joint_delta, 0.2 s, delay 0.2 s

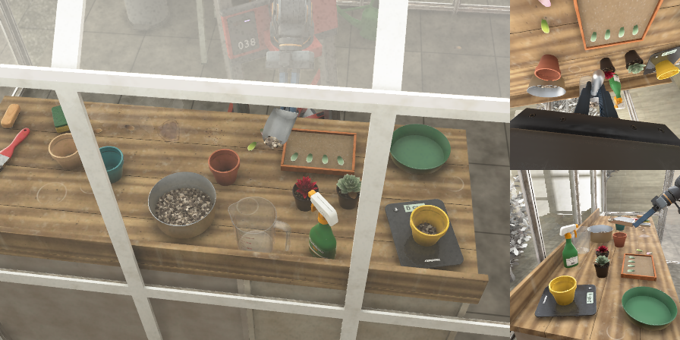R joints 25 -14 133 -7 15 28, 532 -227 206, 64 -33 -69, 64 73 24, 18. Torso joints 567. Camera 1729 -769 1522, -60 22 -77, 38 92 -4

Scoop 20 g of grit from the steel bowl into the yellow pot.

R372543456471518505482
